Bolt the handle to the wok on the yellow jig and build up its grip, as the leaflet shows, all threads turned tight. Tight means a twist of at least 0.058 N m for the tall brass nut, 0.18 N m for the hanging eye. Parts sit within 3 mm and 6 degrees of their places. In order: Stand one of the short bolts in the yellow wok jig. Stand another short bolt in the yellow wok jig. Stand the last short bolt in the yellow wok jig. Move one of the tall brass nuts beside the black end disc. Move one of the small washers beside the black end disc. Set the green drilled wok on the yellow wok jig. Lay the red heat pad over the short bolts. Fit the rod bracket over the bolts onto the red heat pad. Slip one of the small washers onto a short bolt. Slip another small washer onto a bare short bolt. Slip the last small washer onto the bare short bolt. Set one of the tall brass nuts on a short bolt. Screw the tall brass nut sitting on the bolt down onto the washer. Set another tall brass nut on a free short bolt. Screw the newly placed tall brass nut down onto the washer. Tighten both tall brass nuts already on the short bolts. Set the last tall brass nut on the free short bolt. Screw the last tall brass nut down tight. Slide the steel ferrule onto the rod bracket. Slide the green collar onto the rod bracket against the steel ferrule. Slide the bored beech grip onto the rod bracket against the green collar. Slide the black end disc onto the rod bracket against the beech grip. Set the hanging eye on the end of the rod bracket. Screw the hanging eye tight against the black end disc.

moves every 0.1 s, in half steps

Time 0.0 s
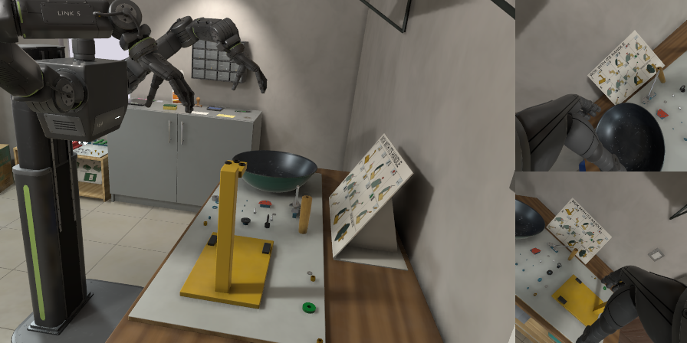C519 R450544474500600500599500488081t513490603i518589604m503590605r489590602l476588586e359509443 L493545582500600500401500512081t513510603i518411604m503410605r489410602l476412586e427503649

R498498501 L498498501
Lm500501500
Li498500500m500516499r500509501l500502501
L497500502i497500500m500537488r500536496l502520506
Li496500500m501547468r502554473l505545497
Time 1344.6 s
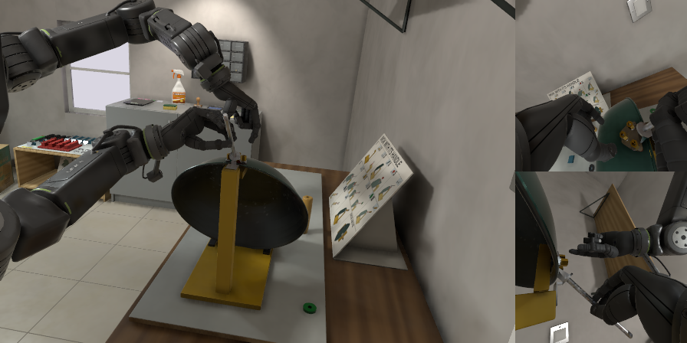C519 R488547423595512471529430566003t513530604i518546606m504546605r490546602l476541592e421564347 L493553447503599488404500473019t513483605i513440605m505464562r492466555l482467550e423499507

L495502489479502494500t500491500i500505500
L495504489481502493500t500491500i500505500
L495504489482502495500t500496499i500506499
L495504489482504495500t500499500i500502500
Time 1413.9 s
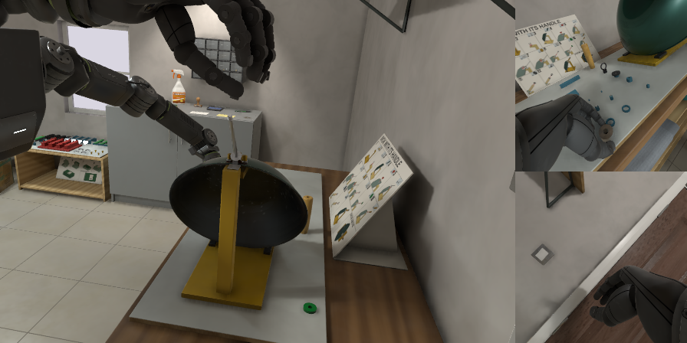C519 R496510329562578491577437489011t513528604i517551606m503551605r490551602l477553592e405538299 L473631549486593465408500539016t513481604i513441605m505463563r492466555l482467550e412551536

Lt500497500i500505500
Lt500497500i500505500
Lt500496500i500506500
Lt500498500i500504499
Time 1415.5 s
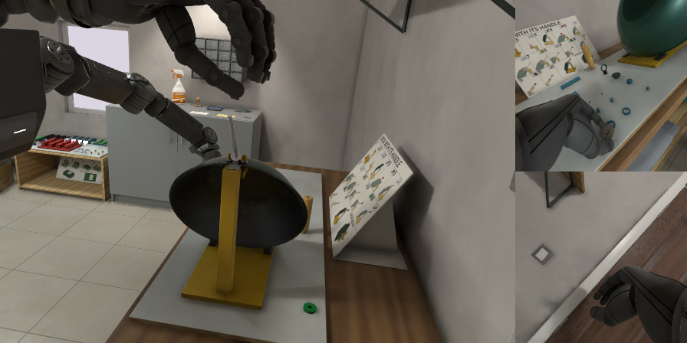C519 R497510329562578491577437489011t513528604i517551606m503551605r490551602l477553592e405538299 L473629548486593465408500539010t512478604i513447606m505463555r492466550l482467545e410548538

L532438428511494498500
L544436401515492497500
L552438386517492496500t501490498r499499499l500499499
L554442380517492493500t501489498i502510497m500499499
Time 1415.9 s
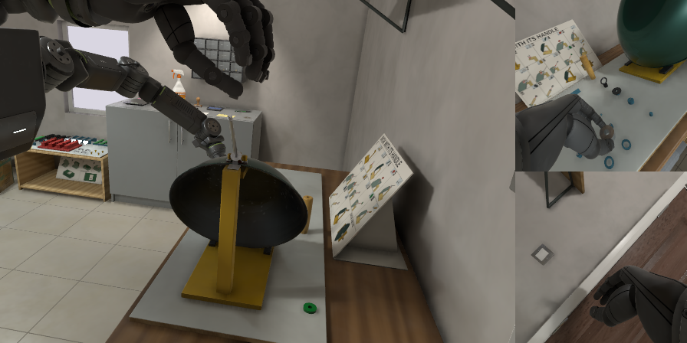C519 R496510329562578491577437489011t513528604i517551606m503551605r490551602l477553592e405538299 L478620537487595471407498536010t512478604i513447606m505463554r492465549l482466544e404537542

L555444377517492493500r500499499
L553442378516492494500r500499499l500500499
L547436380514492493500m500500499
L537424386514492493500
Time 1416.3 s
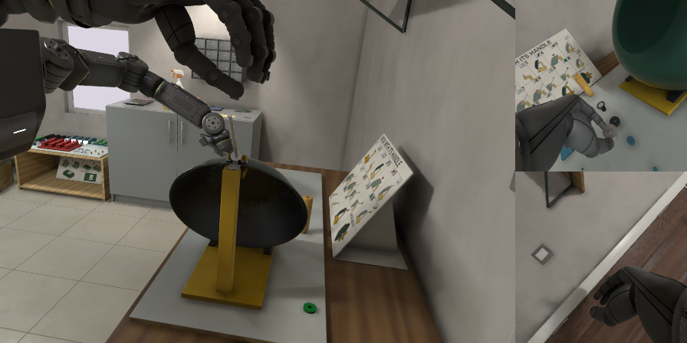C519 R496510329562578491577437489011t513528604i517551606m503551605r490551602l477553592e405538299 L489609515491598482405497531003t513473604i514452604m505462553r492464548l482465543e404535542

L523412394513492494500t501494498i501506498r500500499
L508398403514494496500i500503499
L498408422t499502502i499497503m500501510r500502508l501502507
L496440455506498498500t499502502
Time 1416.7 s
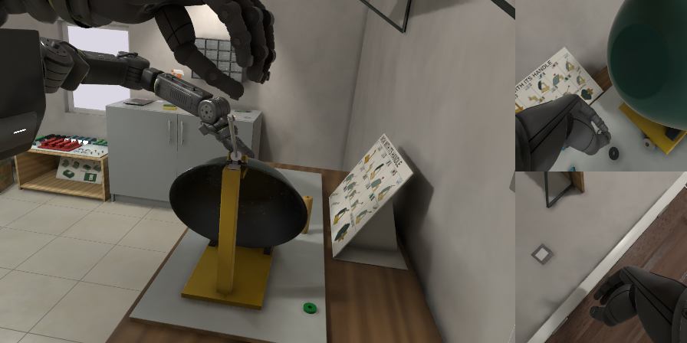C519 R496510329562578491577437489011t513528604i517551606m503551605r490551602l477553592e405538299 L492594498495599489404498528000t513468603i514456604m506463555r492465548l482466544e406533542

Lt499500502i499499502
Lt500497501i501504500
Lt500495500i501505499
Lt500497500i500502500
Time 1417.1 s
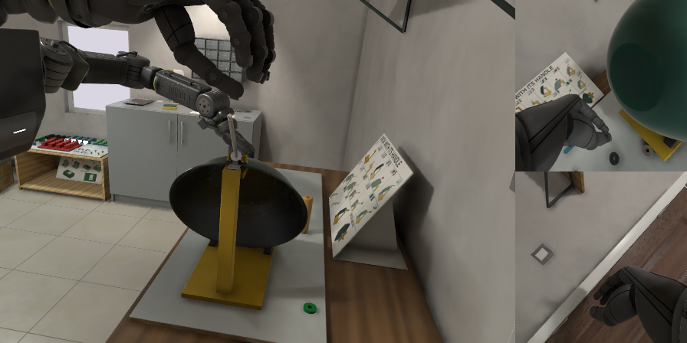C519 R496510329562578491577437489011t513528604i517551606m503551605r490551602l477553592e405538299 L492591496495599490404498527000t513467605i514456606m505463563r492466555l482467550e407533542

L498510494497498499500t500506500i499492500
L498526487493496500500t500512500i498486500
L497552481485494503500t500517499i499482499
L494578480478492503500i499486500
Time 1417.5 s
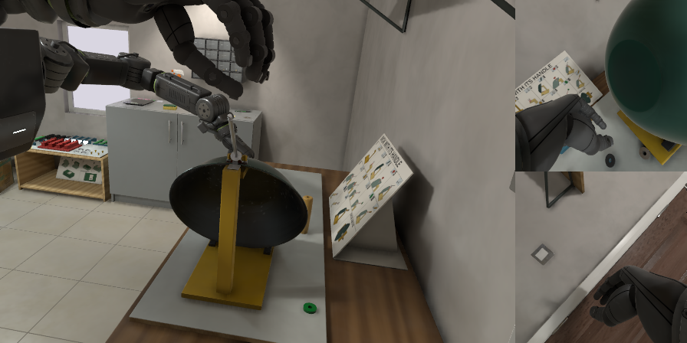C519 R496510329562578491577437489011t513528604i517551606m503551605r490551602l477553592e405538299 L492595494495599487403498526010t512477605i513445606m505463563r492466555l482467550e407534541

L486600483471488503500i500492500
L476612489469486504500t500504500
L471610493471486503500
L473600492478486503500
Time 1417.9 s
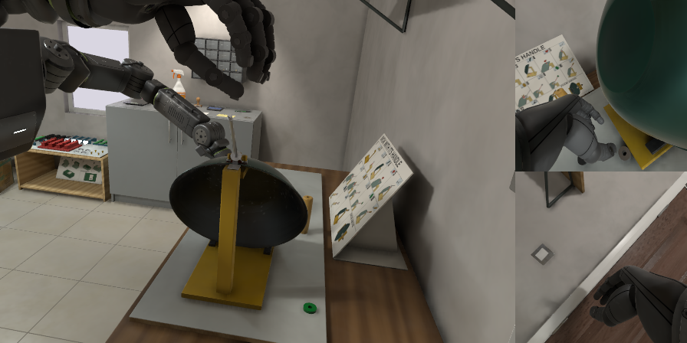C519 R496510329562578491577437489011t513528604i517551606m503551605r490551602l477553592e405538299 L489612491494595469402500519022t512485604i513437606m505463563r492466555l482467550e408539540

L481582493486490500500
L488562493493494500500
L493538497
hold
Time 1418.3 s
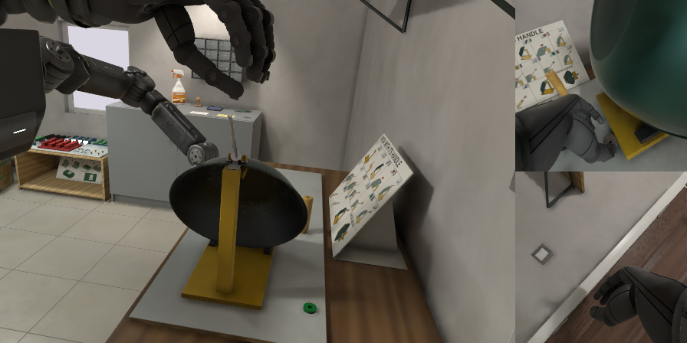C519 R496510329562578491577437489011t513528604i517551606m503551605r490551602l477553592e405538299 L487624489495593463401500514023t512485604i513437606m505463563r492466555l482467550e410545539

hold
hold
hold
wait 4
L500512500
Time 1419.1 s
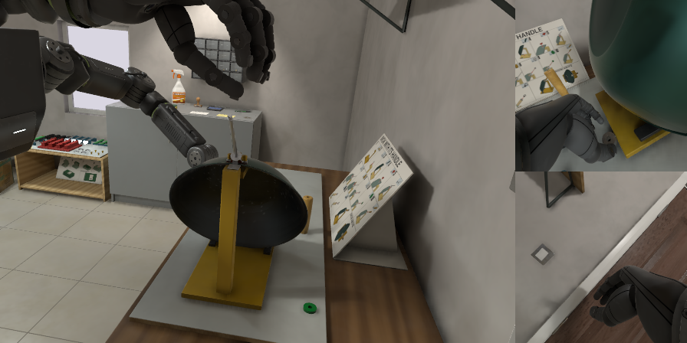C519 R496510329562578491577437489011t513528604i517551606m503551605r490551602l477553592e405538299 L487625490495593463401500514023t512485604i513437606m505463563r492466555l482467550e410545539

L500526500
L498534501
L498532501
L498520501
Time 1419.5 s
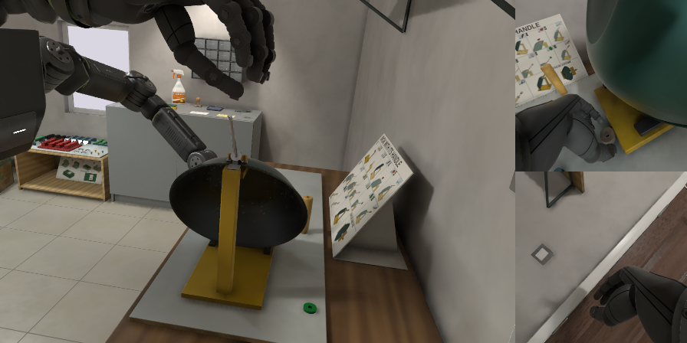C519 R496510329562578491577437489011t513528604i517551606m503551605r490551602l477553592e405538299 L487630490495593463401500514023t512485604i513437606m505463563r492466555l482467550e411548537

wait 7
Lt500499500
hold
hold
Lt500495500i500506500
